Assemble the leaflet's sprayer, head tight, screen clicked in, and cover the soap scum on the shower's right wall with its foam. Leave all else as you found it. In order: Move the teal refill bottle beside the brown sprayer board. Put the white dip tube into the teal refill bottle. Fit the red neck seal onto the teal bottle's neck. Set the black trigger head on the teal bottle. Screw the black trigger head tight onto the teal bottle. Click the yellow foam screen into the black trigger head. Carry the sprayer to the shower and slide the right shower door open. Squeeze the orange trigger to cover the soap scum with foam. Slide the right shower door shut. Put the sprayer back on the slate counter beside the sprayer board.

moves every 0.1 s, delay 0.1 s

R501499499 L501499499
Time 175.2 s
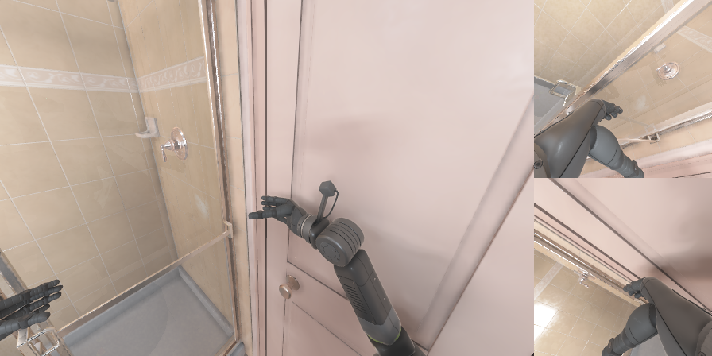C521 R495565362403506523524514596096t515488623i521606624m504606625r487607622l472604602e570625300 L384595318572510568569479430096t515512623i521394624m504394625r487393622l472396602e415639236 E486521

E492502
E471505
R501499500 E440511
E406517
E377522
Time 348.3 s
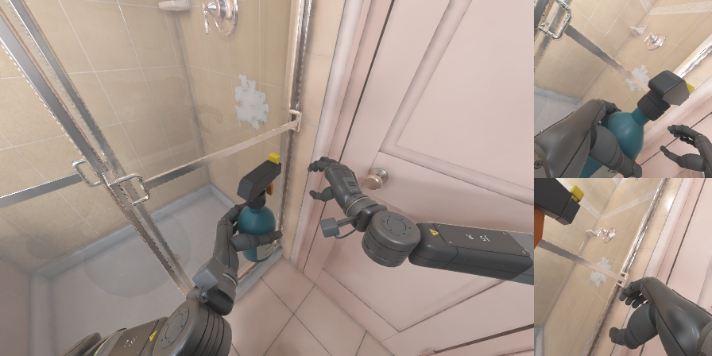C539 R533579347467564570499426567050t515514625i521579625m504579625r488580622l473581609e625562276 L498583317573519565566505425076t514506624i521416625m504415626r487412622l472413609e417622259 E491529

hold
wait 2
R498499499
L499498498
R498499499
hold
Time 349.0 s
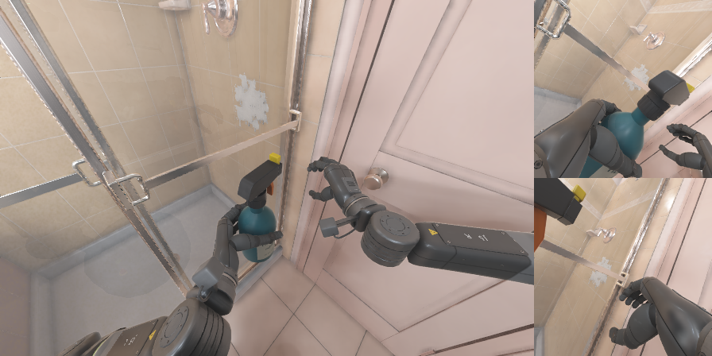C539 R533579347467564570499426567050t515514625i521579625m504579625r488580622l473581609e625562276 L498583317574519565565504424076t514506624i521416625m504415626r487412622l472413609e417622259 E491529

Lt501462502l502507501
hold
B497501499
B490502496
B479505492
B467508488
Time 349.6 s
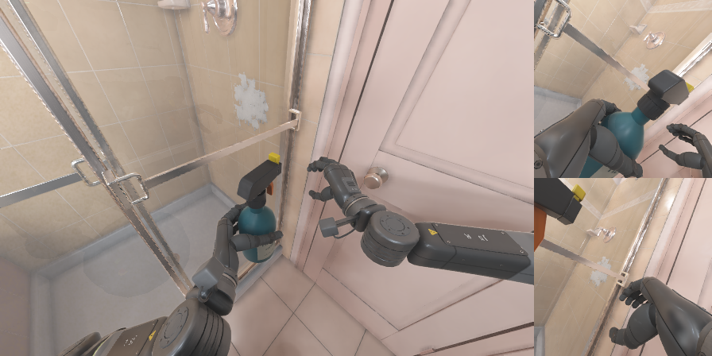C539 R533579347467564570499426567050t515514625i521579625m504579625r488580622l473581609e625562275 L498583317574519565565504424076t515506624i521416625m504415626r487412622l472414609e417622258 E491529

B456511484
L498497496500499500500 B448513481
B441515478
B437516476
B435516476
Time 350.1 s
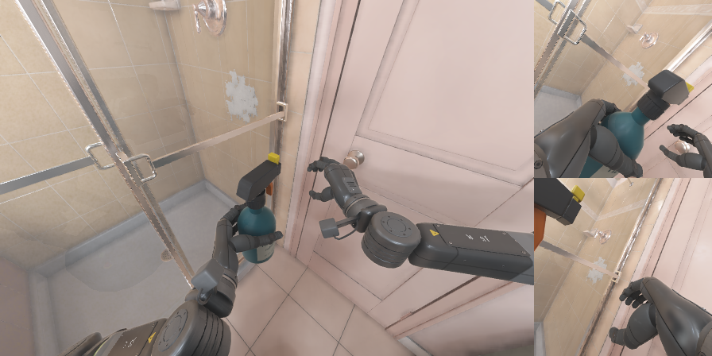C539 R533579346467564570499426567050t515514625i521579625m504579625r488580622l473581609e625562276 L498583316573519565566504425076t515506624i521416625m504415626r487412622l472414609e417622258 E491529

B434517476
Lt499462502l504507501 B436516476
B440515477
L499499501 B444514479
B453512482
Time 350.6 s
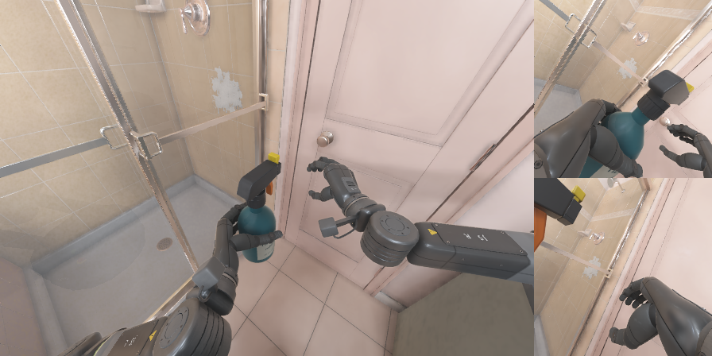C539 R533579347467564570499426567050t515514625i521579625m504579625r488580622l473581609e625562277 L498583317573519565566504425076t515506624i521416625m504415626r487412622l472413609e417622259 E491529

B461510485
B472507489
B483504494
B493501497
B496497497
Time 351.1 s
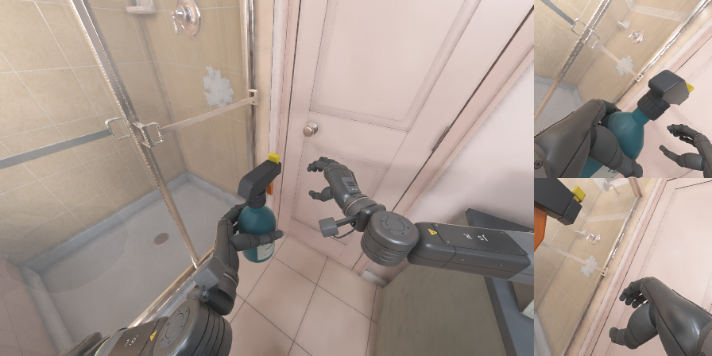C538 R533579347467563570499426567050t515514625i521579625m504579625r488580622l473581609e625562278 L498582318573519565566505425076t515507624i521416625m504415626r487412622l472413609e418622260 E491529

B492491493
B486485489
R502496495501500500500 B479479484
B473474480
B468469476
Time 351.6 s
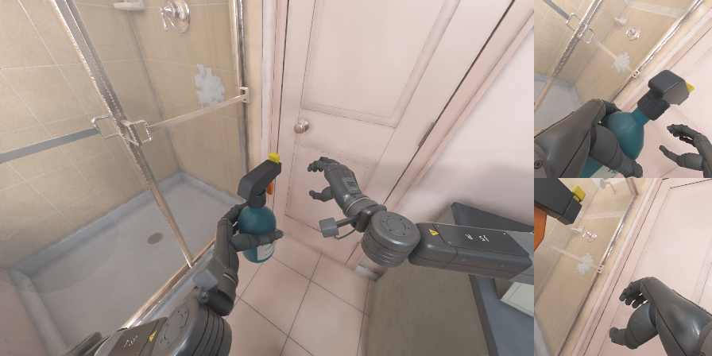C539 R533579346467564570499426567050t515514625i521579625m504579625r488580622l473581609e626562276 L498582317573519565566504425076t515506624i521416625m504415626r487412622l472413609e418622258 E491529

R501499499 B464465473
B460462470
B455458466
B452455464
B450453462
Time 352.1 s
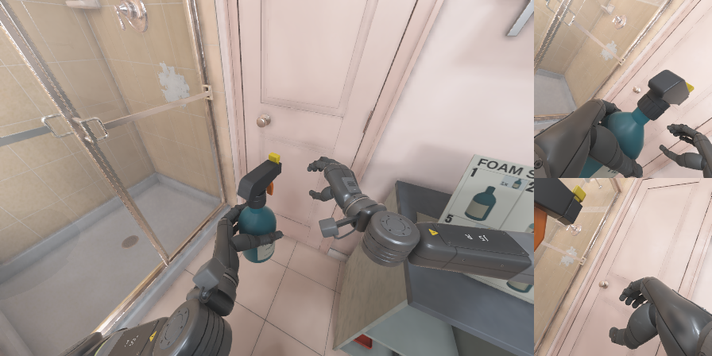C539 R533579347467564570499426567050t515514625i521579625m504579625r488580622l473581609e626562276 L498583317573519565566504425076t515506624i521416625m504415626r487412622l472413609e418622258 E491529

B449452461
B447450460
B446449460
B446450460
B446450460
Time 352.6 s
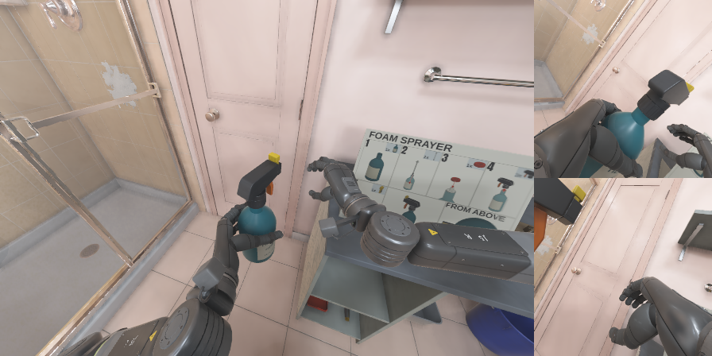C539 R533579347467564570499426567050t515514625i521579625m504579625r488580622l473581609e625562276 L498583317573519565566504425076t515506624i521416625m504415626r487412622l472413609e417622258 E491529

B449452461
B452454463
B455457465
B457460468
B462464471
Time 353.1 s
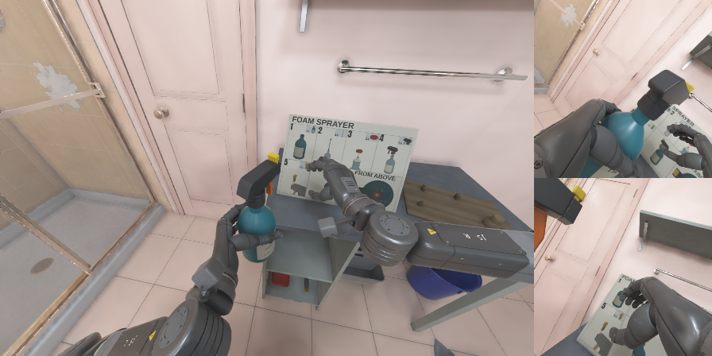C539 R532579347467564570499426567050t515514625i521579625m504579625r488580622l473581609e625562277 L498583317573519565566504425076t515506624i521416625m504415626r487412622l472414609e417622259 E491529

B466467474
B471472478
Lt498462502l503506501 B477478483
B483483487
B488488491
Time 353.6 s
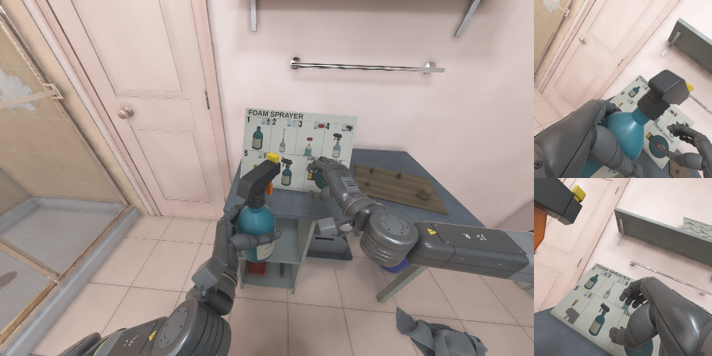C539 R532579347467563570499426567050t515514625i521579625m504579625r488580622l473581609e624562277 L498582317573519565566505425076t515507624i521416625m504415626r487412622l472413609e416622259 E491529

B494494495
B500495497
B505489494
B510477487
B514464481
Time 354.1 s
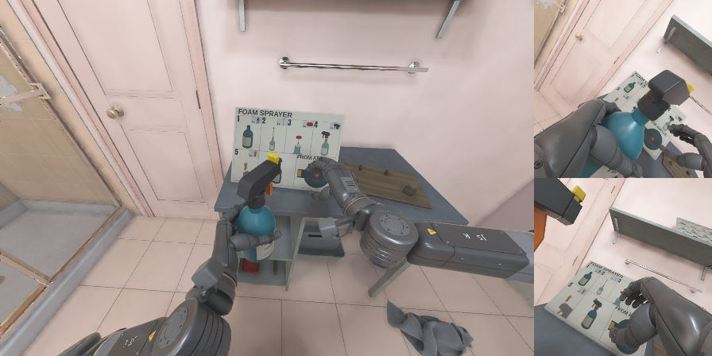C539 R533578347467563570499426567050t515514625i521579625m504579625r488580622l473581609e626562277 L498582317573519565566504425076t514507624i521416625m504415626r487412622l472413609e418622259 E491529

B518454476
B520446471
B522441468
B523439467
B523439468
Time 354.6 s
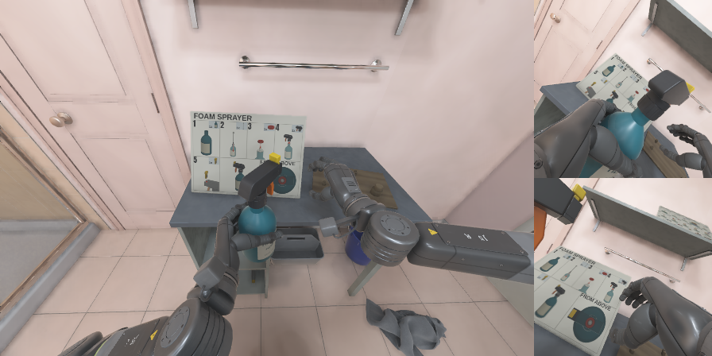C539 R533579347467564570499426567050t515514625i521579625m504579625r488580622l473581609e625562276 L498583317573519565566504425076t514507624i521416625m504415626r487412622l472413609e418622259 E491529

B522441468
B521446471
B518453475
B515463480
B510475486
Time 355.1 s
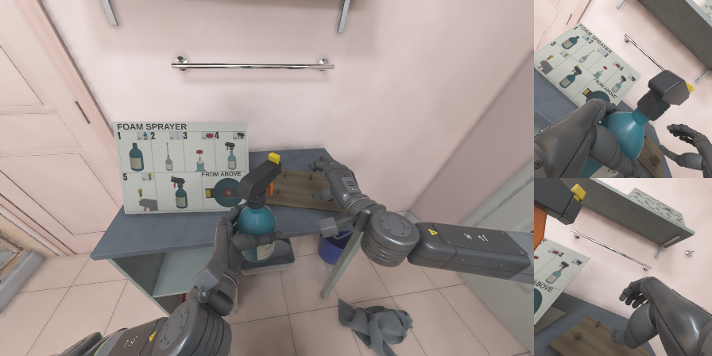C539 R532579347467563570499426567050t515514625i521579625m504579625r488580622l473581609e624562276 L498583317573519565566504425076t514507624i521416625m504415626r487412622l472413609e417622258 E491529

B506486492
hold
hold
hold
hold
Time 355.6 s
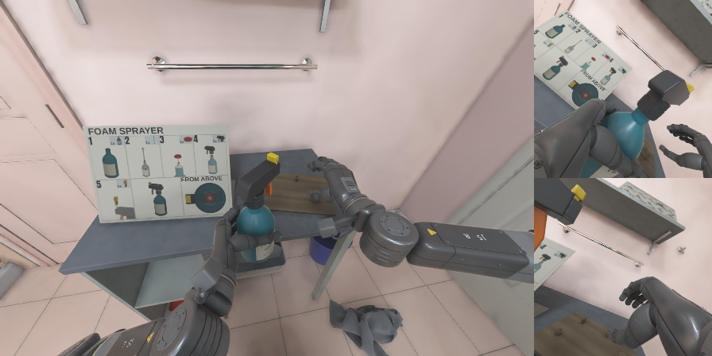C539 R532579347467563570499426567050t515514625i521579625m504579625r488580622l473581609e625562277 L497582317573519565566504425076t514507624i521416625m504415626r487412622l472413609e417622258 E491529

hold
Lt500462502l502507501
hold
hold
L499498504
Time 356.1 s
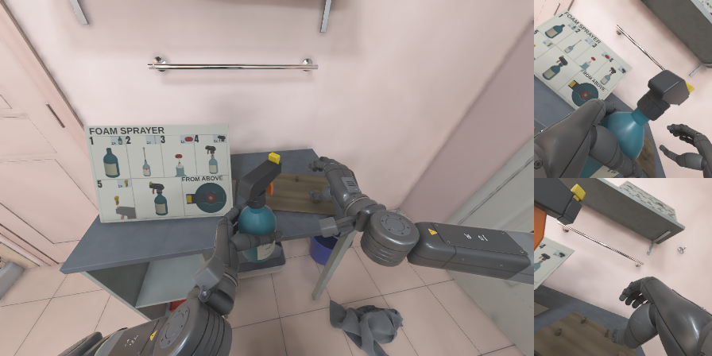C539 R533579347467564570499426567050t515514625i521579625m504579625r488580622l473581609e625562276 L498583317573519565566504425076t515506624i521416625m504415626r487412622l472413609e417622259 E491529

L499499511500501500500
R500499499 L499499523499503500500
L499499534499504501500e488486512
L499499544499505501500e488482516
L498501549499505501500e489481517
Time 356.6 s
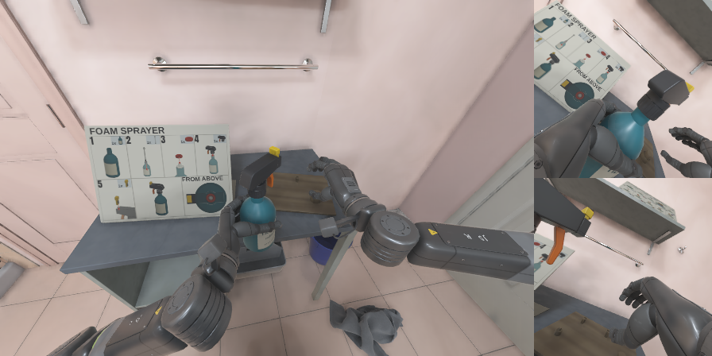C539 R533579347467563570499426567050t515514625i521579625m504579625r488580622l473581609e625562276 L498583326576520562563504422076t515506624i521416625m504415626r487412622l472413609e415619261 E491529

L497507546499505501500e491486512
L498513536500504501500e494492506
L498519520e497500498
L499521506e499506492
L499520499499500500500e500508490
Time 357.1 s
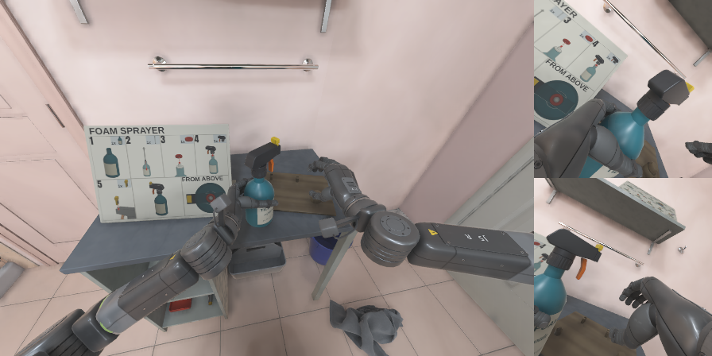C539 R533579347467564570499426567050t515514625i521579625m504579625r488580622l473581609e625562276 L498589346580521556557504418076t515506624i521416625m504415626r487412622l472413609e412614265 E491529

L499516498e500507492
L499512499e500506494
L499509499e500504495
L499504499e500502497
Le499501499
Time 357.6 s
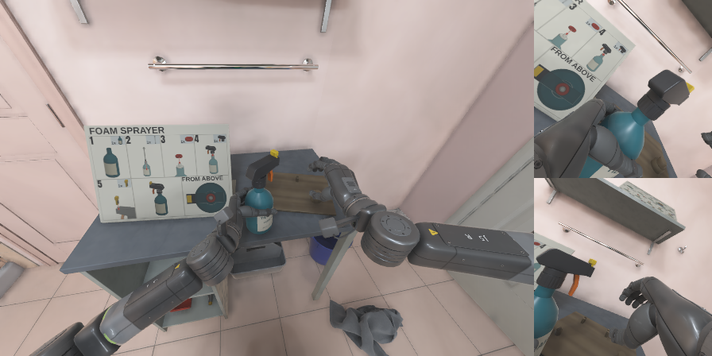C539 R533579347467564570499426567050t515514625i521579625m504579625r488580622l473581609e625562276 L498597346580522556557504418076t515506624i521416625m504415626r487412622l472413609e412617261 E491529

hold
hold
L499503500t498471503i498519499m500511498r501503500l502505501
Lt499490502i499506500m500504500r500501500l501502500
Lt499500500i500499500m500499500r500499500l500499500
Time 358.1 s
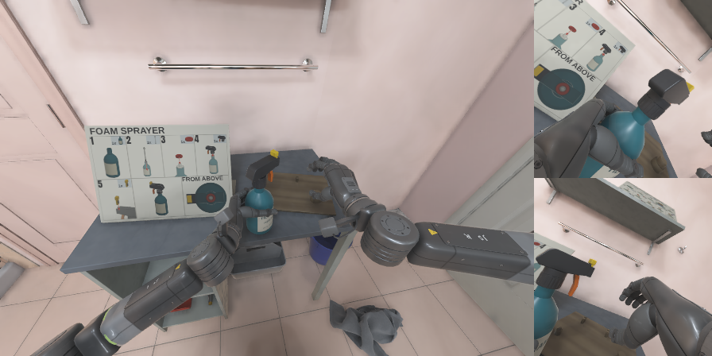C539 R533579347467563570499426567050t515514625i521579625m504579625r488580622l473581609e625562277 L498598347580522556557504418077t517507624i521415626m504415626r488412622l473414609e412617262 E491529

Lt499500500i500499500m500499500r500498500
Lt499500500i500498500m500498500r500497500l500498500
Li499498500m500498500r500497500l500497500
Lt499501500i499493500m500493500r500493500l500494499
L499500499500500500500t498501499i499485499m500483499r500489500l500487494
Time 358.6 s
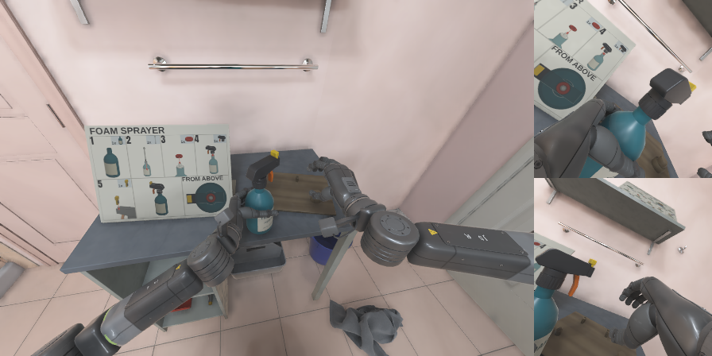C539 R533579347467564570499426567050t515514625i521579625m504579625r488580622l473581609e625562276 L498598347580522556557504418085t518512623i521411626m504412626r488408622l472409609e412618261 E491529

L499499499t497501500i500486499m500483499r500487499l500487494
Lt497499500i500493499r500491499
Li500496499r500495499
Lt499498501
Lt500499500
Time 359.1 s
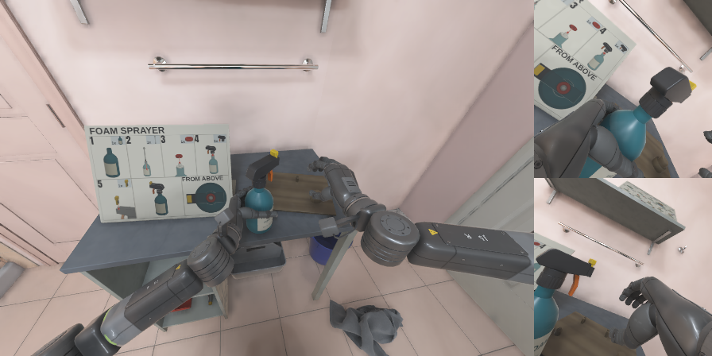C539 R533579347467564570499426567050t515514625i521579625m504579625r488580622l473581609e625562276 L498599347580522556557504418096t514512623i521395624m504394625r488394622l472397603e412618261 E491529

hold
hold
Lt501499501
Lt502499501
Lt502499501
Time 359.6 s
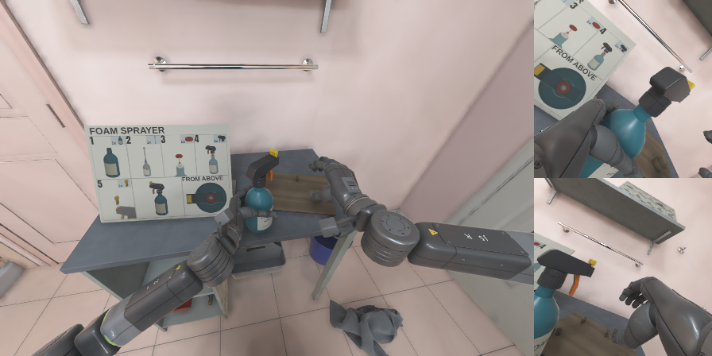C539 R533579347467563570499426567050t515514625i521579625m504579625r488580622l473581609e625562276 L498599346580522556557504418096t514512623i521394624m504394625r488393621l472397603e412618261 E491529

Lt501500500
hold
L499499499
L495499496
L490498492t499500500
